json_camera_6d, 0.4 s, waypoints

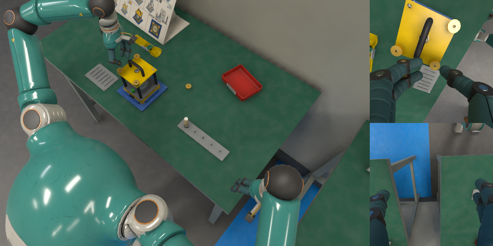R 202 223 739, 2 44 90, -76 -57 30, 126, tips 0 -75 146, 12 74 147, -12 74 147. L -232 -238 975, 3 45 89, -36 84 -41, 25, tips 0 22 145, 12 -21 147, -12 -21 147. Base. Camera 968, -2 -46 -89
{"right": {"position": [0.202, 0.223, 0.739], "rotation": [-0.648, 0.689, -0.325, -0.761, -0.574, 0.302], "gripper": 0.126, "thumb": [0.000, -0.075, 0.146], "index": [0.012, 0.074, 0.147], "middle": [-0.012, 0.074, 0.147]}, "left": {"position": [-0.232, -0.238, 0.975], "rotation": [0.931, 0.313, -0.186, -0.363, 0.838, -0.407], "gripper": 0.025, "thumb": [0.000, 0.022, 0.145], "index": [0.012, -0.021, 0.147], "middle": [-0.012, -0.021, 0.147]}, "base": [0.000, 0.000, 0.000]}

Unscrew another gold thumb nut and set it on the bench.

{"right": {"position": [0.202, 0.223, 0.739], "rotation": [-0.649, 0.685, -0.332, -0.761, -0.570, 0.311], "gripper": 0.126, "thumb": [0.000, -0.075, 0.146], "index": [0.012, 0.074, 0.147], "middle": [-0.012, 0.074, 0.147]}, "left": {"position": [-0.255, -0.220, 1.009], "rotation": [0.917, 0.346, -0.200, -0.399, 0.821, -0.409], "gripper": 0.025, "thumb": [0.000, 0.021, 0.145], "index": [0.012, -0.021, 0.147], "middle": [-0.012, -0.020, 0.147]}, "base": [0.000, 0.000, 0.000]}
